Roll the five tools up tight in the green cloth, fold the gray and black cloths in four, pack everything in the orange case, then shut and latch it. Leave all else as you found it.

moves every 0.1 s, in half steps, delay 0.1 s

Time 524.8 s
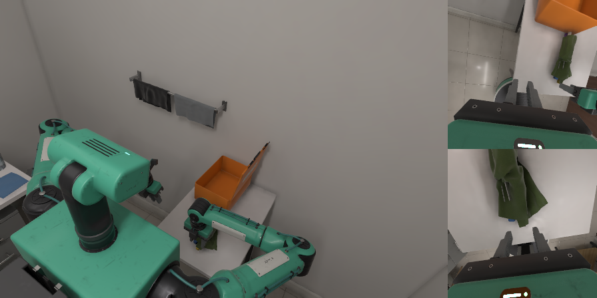C538 R495750411500600500588500452045e576687367 L448721443527595515587483454020e346660464

R544478517 L504504484503500503505
R556474520 L505504480502500504500
R557472521500498500496 L508504480502500504504
R553472520 L507504481504500504500
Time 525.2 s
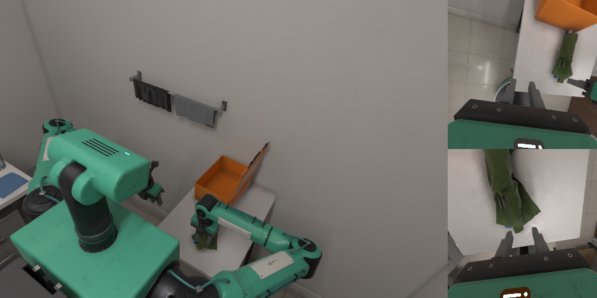C538 R503746415500600500588500452042e580684363 L448722440525596516587485454028e349660465

R554474521 L505504480504500504504
R554474521 L504504482502500504500
R554474521 L509506481502500504500
R554484524e512480484 L532514475503500506500
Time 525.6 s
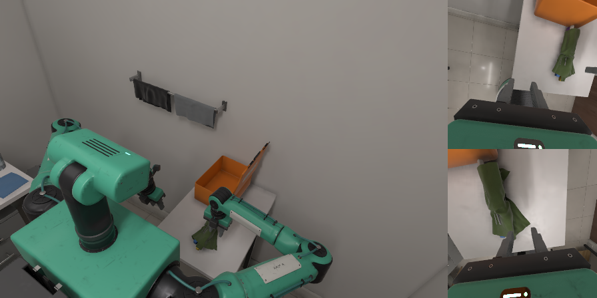C538 R515740420500600500588500453038e584679358 L450723437522596518588489453036e356661468

R557494530501500499497 L554522469503500506500
R559500531500500500497 L567526467502500507500
R556498531 L569528469502500507500
R554496533 L566526469503502506500
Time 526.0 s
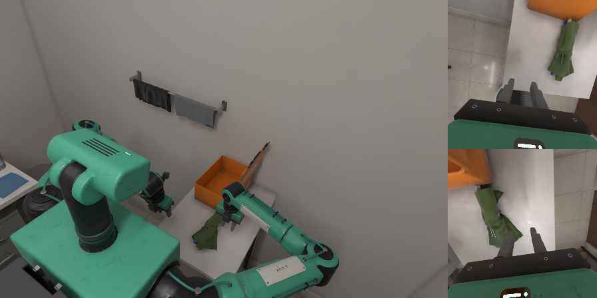C538 R528739426500600500588500453035e586676355 L460728431517597519588493453036e375664472

R553496531 L564526467503502506500e603516499
R553498531 L564526467503500506500e600516494
R552498530 L564526470503500506500e595516488
R530498518 L560526477
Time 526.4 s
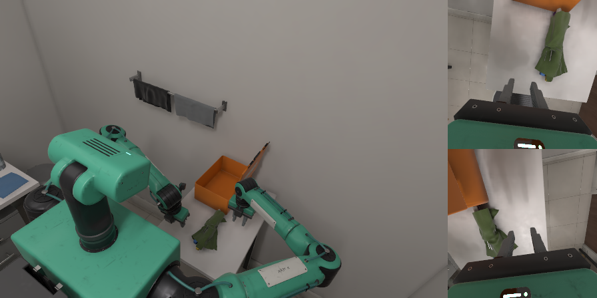C538 R540738434500600499588500453035e587675354 L475734424513597521588499453036e399668472

R507498504 L556524485
L555522489
L554522490
R499498499 L554522490
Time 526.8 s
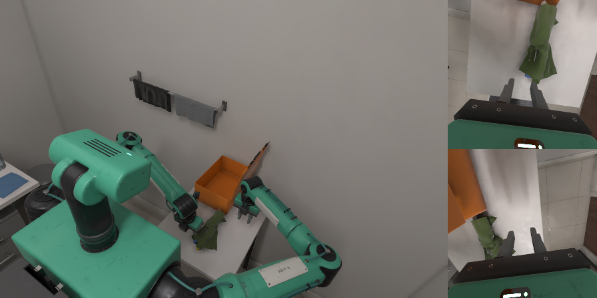C538 R544738436500600500588500453035e587675354 L489740421511597521588501453036e415671469

L556522490
L556522490
L555522489
L555524489
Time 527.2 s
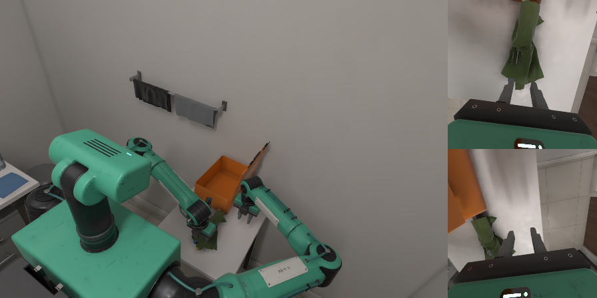C538 R545738436500600500588500453035e587675354 L502745419511597521588501453036e426675465

L551522490
L528512494
L506502497
L497498500
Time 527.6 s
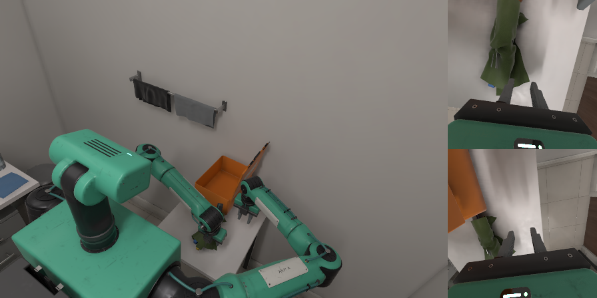C538 R545739436500600500588500453035e587675354 L512750417511597521588501453036e434678460

hold
hold
hold
L474500486496500502495
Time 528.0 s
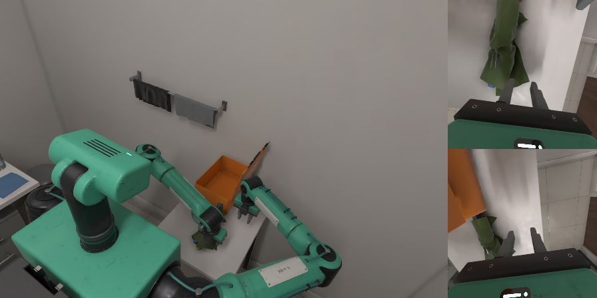C538 R545738436500600500588500453035e587675354 L512750417511597521588500453036e434678460

L447504474492500503500
L437506470490498504495
L441506472490498504493
L454512478490500504500
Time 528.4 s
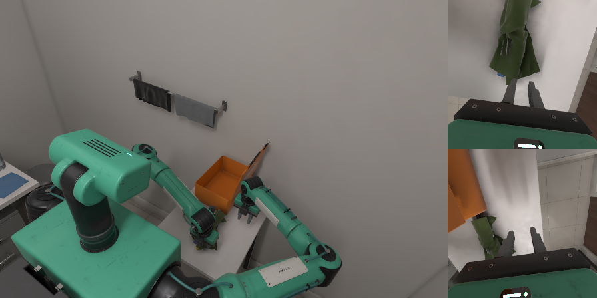C538 R544738436500600500588500453035e587675354 L502751412509598516588500453024e429680462

L466518484489500506500
L470520488490500507500
L473520491492500506500
L483518495494500503500
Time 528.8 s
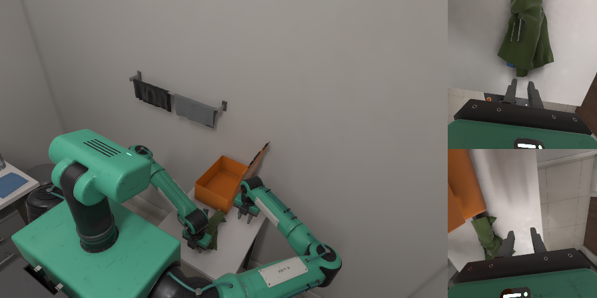C538 R545738436500600500588500453035e587675354 L495755409504600508588500453024e424683463

L493516496
L499516499
L499514501
L500508506
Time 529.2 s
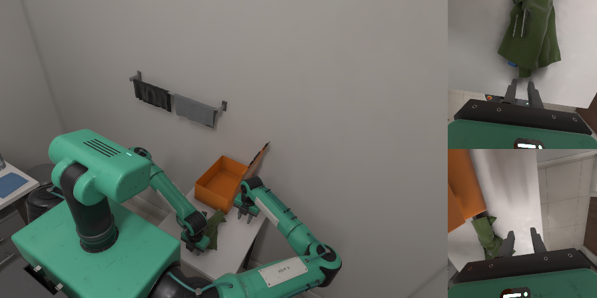C538 R545738436500600500588500453035e587675354 L494759408503600506588500453024e423686463

L504500510
L506498511
L506498511
L504498510
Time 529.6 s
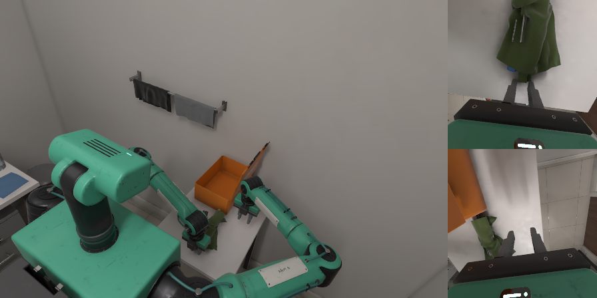C538 R545738436500600500588500453035e587675354 L495760411503600506588500453024e422686463

L504498510500500500497
L503498511500500500508
L503498511500500500490
hold
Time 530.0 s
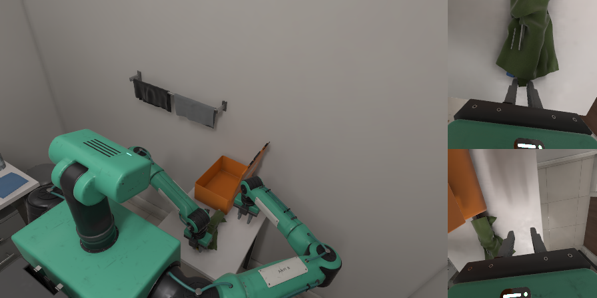C538 R545738436500600500588500453035e587675354 L496760413503600506588500453022e422685464

hold
L499498499501500499506
hold
hold
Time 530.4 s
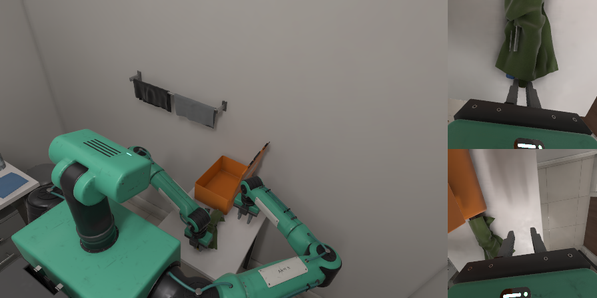C538 R545738436500600500588500453035e587675354 L496760414504600507588500453022e422685464

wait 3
L497500500
hold
hold
L497498500
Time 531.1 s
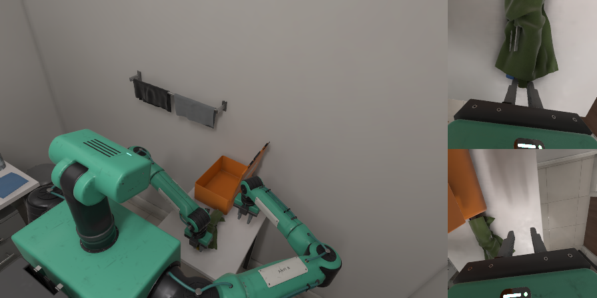C538 R545738436500600500588500453035e587675354 L496760414504600507588500453022e422685464

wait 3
L499498499500500500494
hold
hold
L497498500500500500494
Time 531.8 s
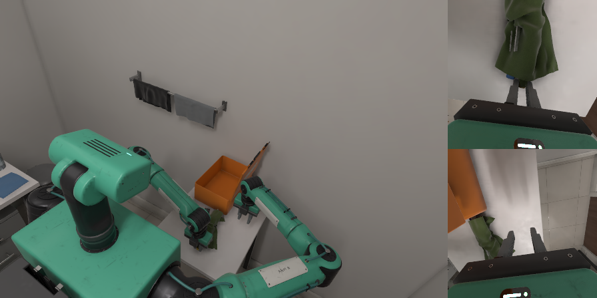C538 R545738436500600500588500453035e587675354 L496760414503600507588500453016e422685464

hold
L497498500500500500494
hold
hold
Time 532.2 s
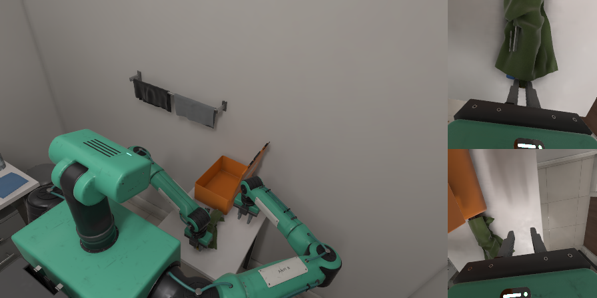C538 R545738436500600500588500453035e587675354 L496760414503600507588500453015e422685464

hold
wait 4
L497500497
L496498493
L493498490
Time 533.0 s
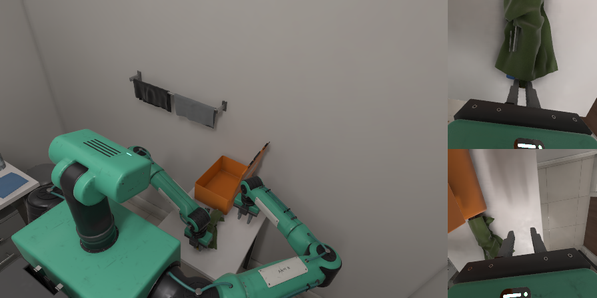C538 R545738436500600500588500453035e587675354 L496760414503600507588500453015e422685464

L491498489
L493498487
L494498489
L493498490499500499500
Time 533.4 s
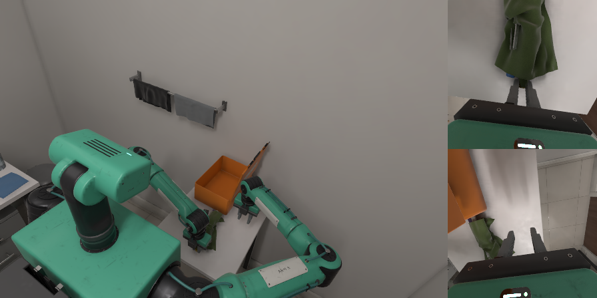C538 R545738436500600500588500453035e587675354 L495760412503600507588500453015e422686463

L491498489
L491498489
L494498489
L494498489
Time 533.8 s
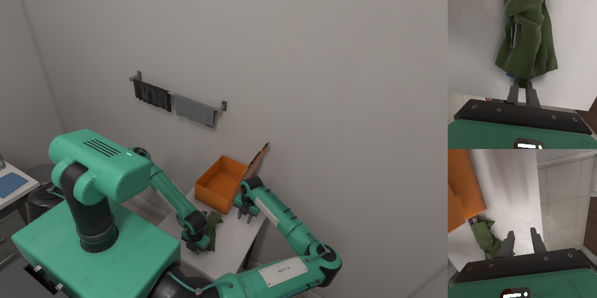C538 R545738436500600500588500453035e587675354 L494760409504600506588499453015e422686463

L493498490
L491496489
L493496490
L496498493
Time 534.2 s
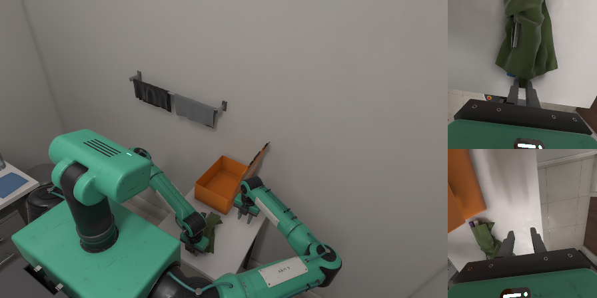C538 R545738436500600500588500453035e587675354 L493760407504600506588499453015e422687463

hold
hold
R494498500501500499503
R476502508507500496500
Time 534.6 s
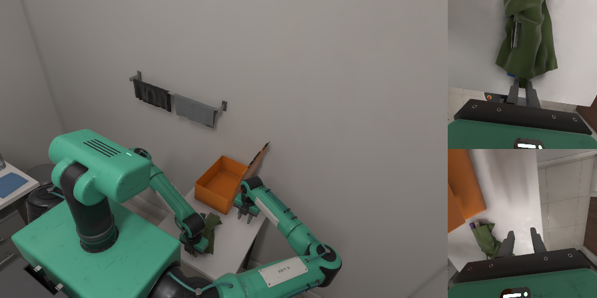C538 R545738436500600500588500453035e587675354 L492760407504600506588499453015e423687463

R458508518511498494500
R448510522513498493500e485508527
R447508521515500493500e484506529
R447508521515500493500e482506530
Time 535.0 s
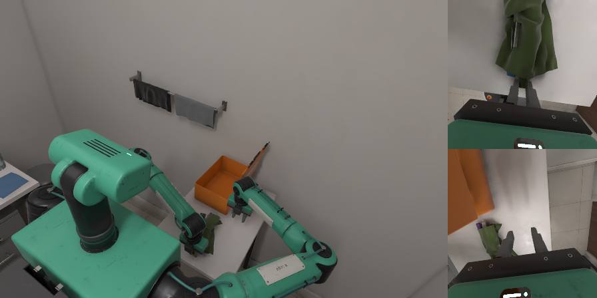C538 R537740440504600507588500453038e585676358 L492760407504600506588499453015e423687463

R450510521513500493503
R451512528508498494500
R450516535507498496500
R450518538506498497500
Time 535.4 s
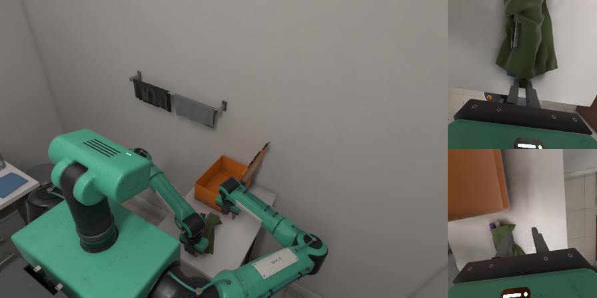C538 R526743445509598516589499454041e580678365 L492760407504600506588499453015e423687463

R450516538506496497503
R451516539506496497500
R454516536506498497500e463508542
R468518525
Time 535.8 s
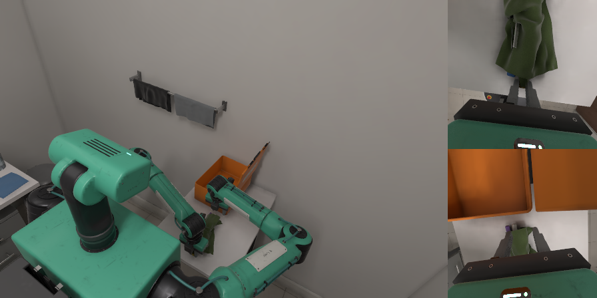C538 R516747454511597520590499456044e572682375 L492760407504600506588499453015e423687463

R483518517
R490520513
R490520510
R493512504
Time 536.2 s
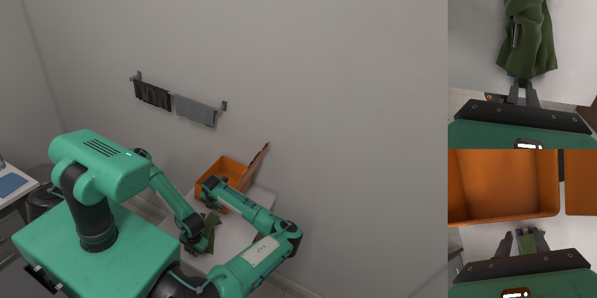C538 R511752459512597521590499456044e567684380 L492760407504600506588499453015e423687463

hold
R499496499
hold
hold
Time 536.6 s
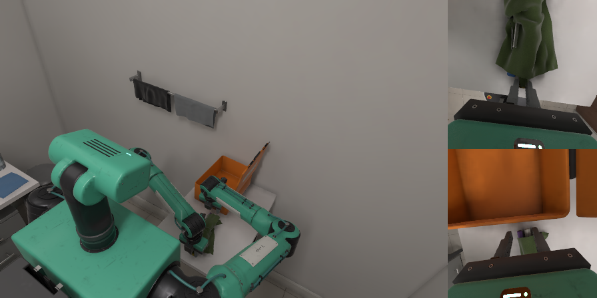C538 R510754460512597521590499456044e566685381 L492760407504600506588499453015e423687463

hold
hold
hold
hold
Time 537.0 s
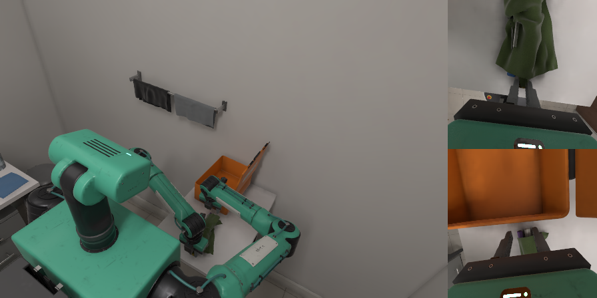C538 R510753460511597521590499456044e566685381 L492760407504600506588499453015e423687463

hold
hold
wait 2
R501508501
R503518503
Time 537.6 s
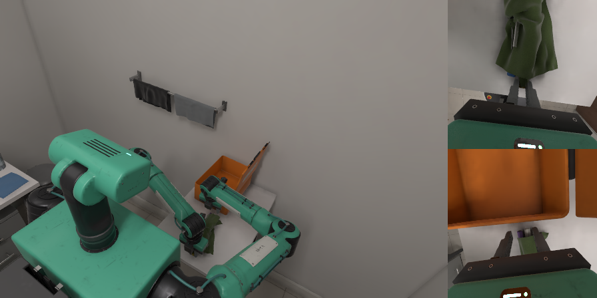C538 R510753460511597521590499456044e566685381 L492760407504600506588499453015e423687463

R504522504
R504520504
R500518500
R497516497
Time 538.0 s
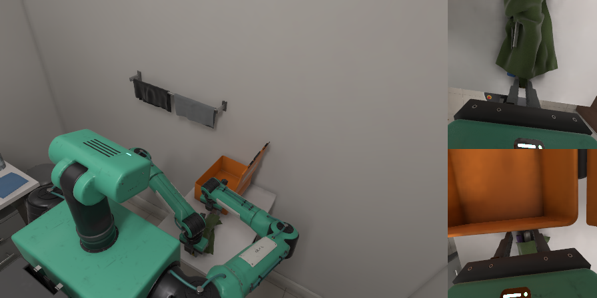C538 R512758461511597521590499456044e565687380 L492760407504600506588499453015e423687463

R497514497
R497512497501498499497
R497508494
R496502490501500501500
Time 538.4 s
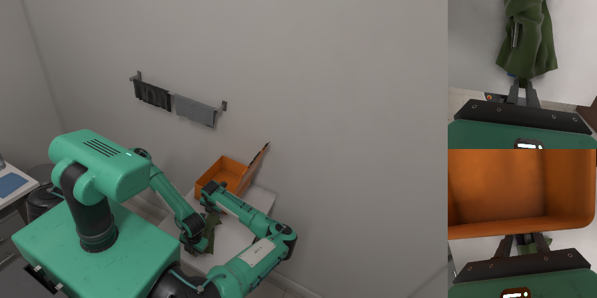C538 R511762461512597522590499457041e564689380 L492760407504600506588499453015e423687463

hold
hold
hold
R497498497500500500495
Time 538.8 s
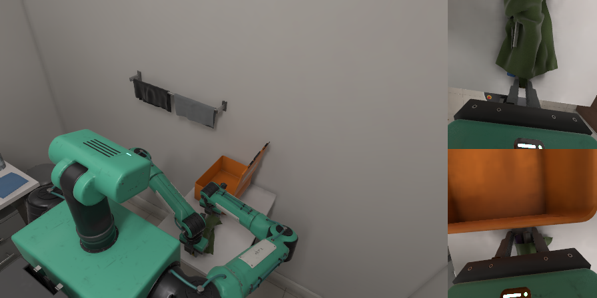C538 R511762459511597522590500457041e565690379 L492760407504600506588499453015e423687463

hold
R499498499
hold
R499498499500500500494
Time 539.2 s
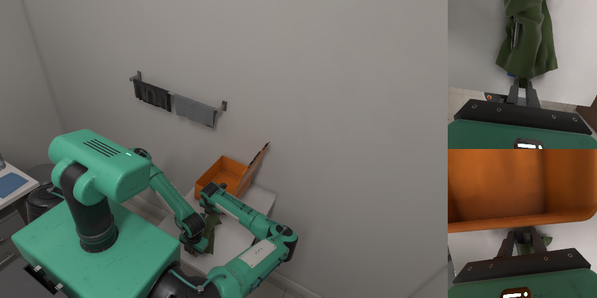C538 R511762459511597522590500457036e565690379 L492760407504600506588499453015e423687463

hold
hold
hold
R499498499500500500494
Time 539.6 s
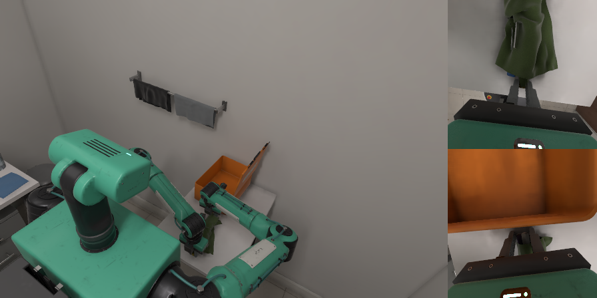C538 R511762459511597522590500456030e565690379 L492760407504600506588499453015e423687463

hold
R499498499500500500495
hold
hold
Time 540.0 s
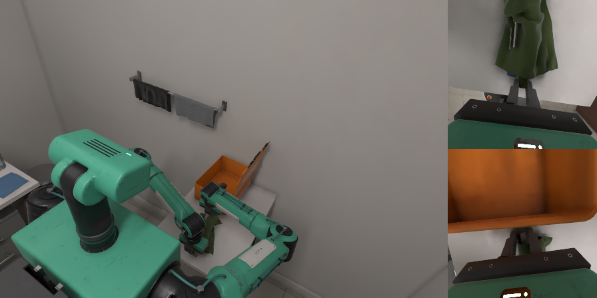C538 R511762459511597522590500457024e565690379 L492760407504600506588499453015e423687463

hold
R499498499500500500506
hold
hold
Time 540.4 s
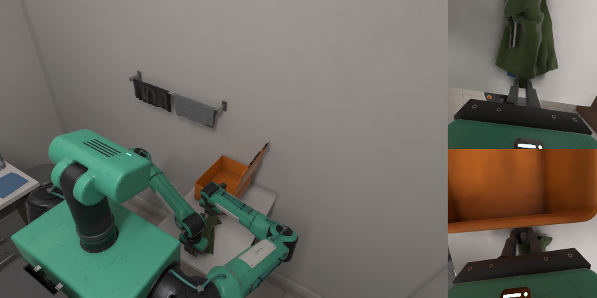C538 R511762459511597522590500457024e565690379 L492760407504600506588499453015e423687463

hold
hold
hold
hold
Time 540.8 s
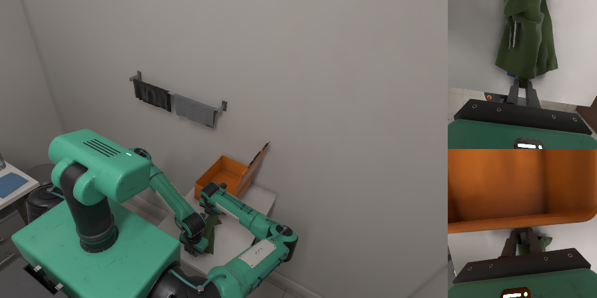C538 R511762459511597522590500457024e565690379 L492760407504600506588499453015e423687463

hold
hold
hold
hold
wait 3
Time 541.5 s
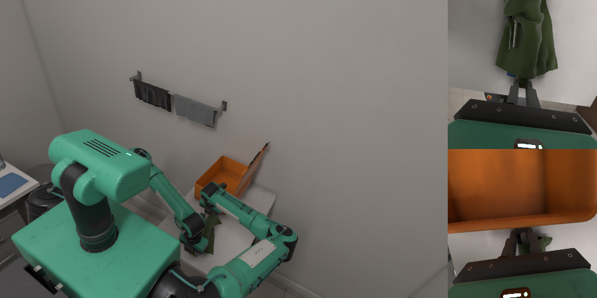C538 R511762459511597522590500457024e565690379 L492760407504600506588499453015e423687463

hold
hold
hold
hold
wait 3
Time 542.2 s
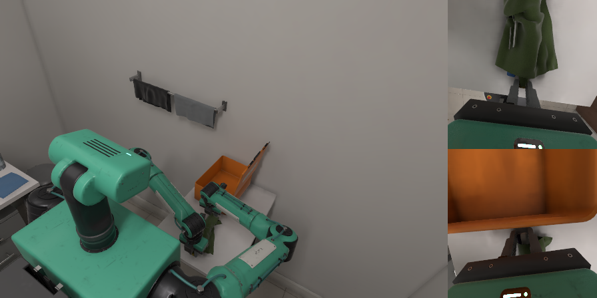C538 R511762459511597522590500457024e565690379 L492760407504600506588499453015e423687463

hold
hold
hold
hold
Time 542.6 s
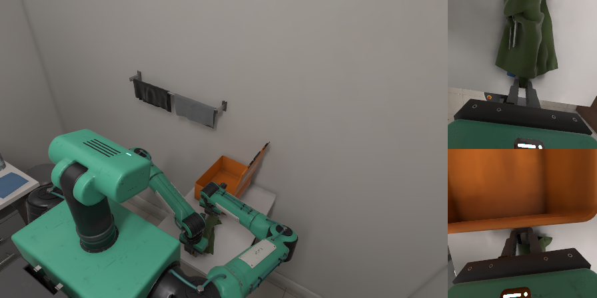C538 R511762459511597522590500457024e565690379 L492760407504600506588499453015e423687463

hold
hold
hold
hold
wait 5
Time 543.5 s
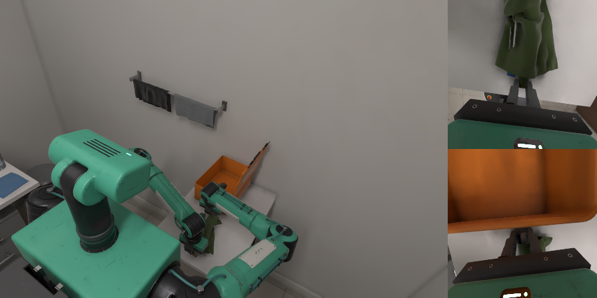C538 R511762459511597522590500457024e565690379 L492760407504600506588499453015e423687463

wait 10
R499498499500500500504
hold
hold
hold
hold
hold
hold
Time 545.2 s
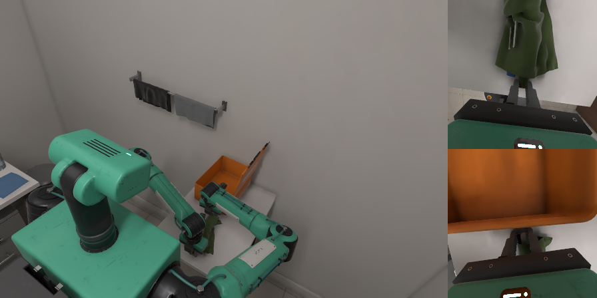C538 R511762459511597522590500457024e565690379 L492760407504600506588499453015e423687463

hold
hold
hold
hold
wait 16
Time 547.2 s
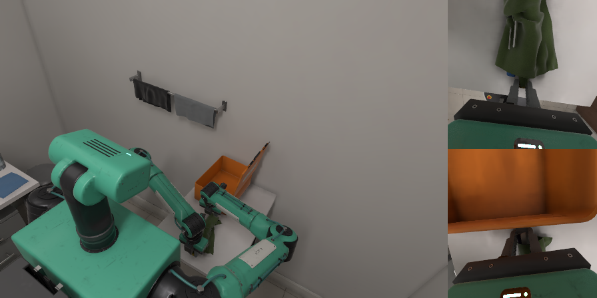C538 R511762459511597522590500457024e565690379 L492760407504600506588499453015e423687463

hold
hold
hold
hold
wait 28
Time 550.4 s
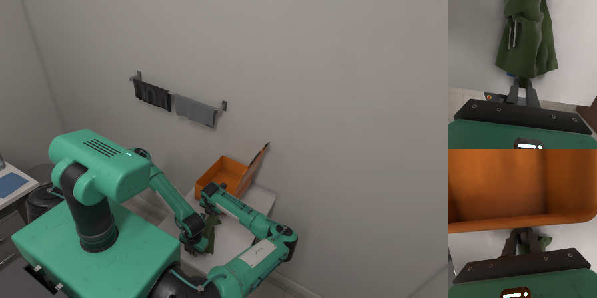C538 R511762459511597522590500457024e565690379 L492760407504600506588499453015e423687463

hold
hold
hold
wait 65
L497498494
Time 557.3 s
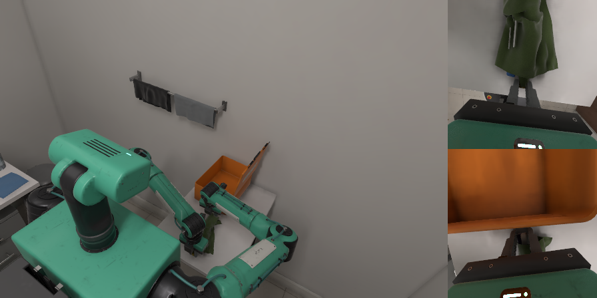C538 R511762459511597522590500457024e565690379 L492760407504600506588499453015e423687463

L496498490
L493498487
L493498487
L494498489
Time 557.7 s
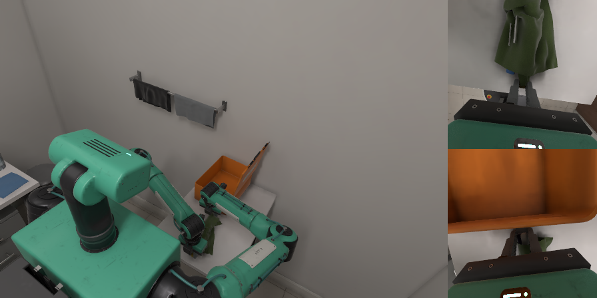C538 R511762459511597522590500457024e565690379 L492760405504600506588499453015e423687463

L494498489
L493498487
L493498487
L494498489501500501500
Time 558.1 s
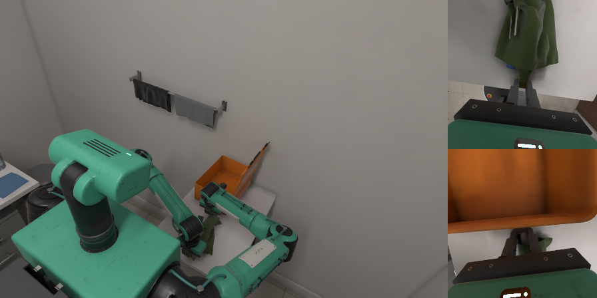C538 R511762459511597522590500457024e565690379 L490760403504600506588499453015e423688462

L494498489
L494498489
L494498489
L493498487
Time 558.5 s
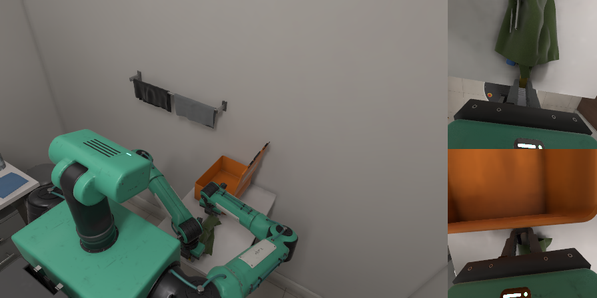C538 R511762459511597522590500457024e565690379 L489760400503600506588500453015e424688462

L493498487
L494498489
L494498489
L494498489
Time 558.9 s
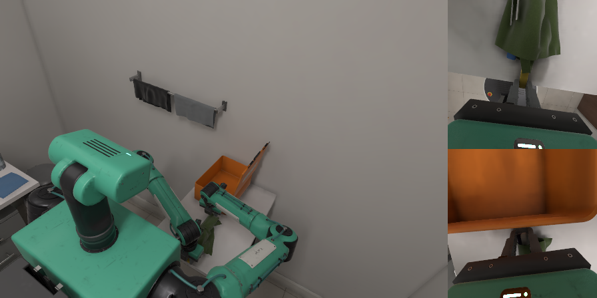C538 R511762459511597522590500457024e565690379 L488759398503600506588500453015e425689461

L494498489
hold
L497498497
hold
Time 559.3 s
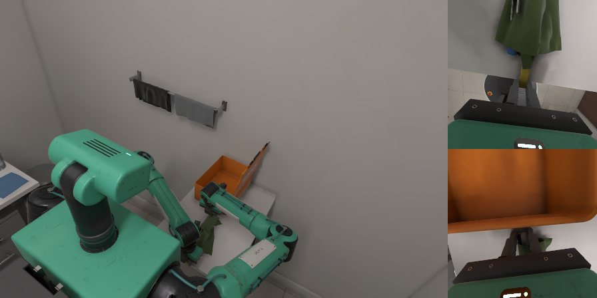C538 R511762459511597522590500457024e565690379 L487759396503600506588500453015e426689461

hold
hold
hold
hold
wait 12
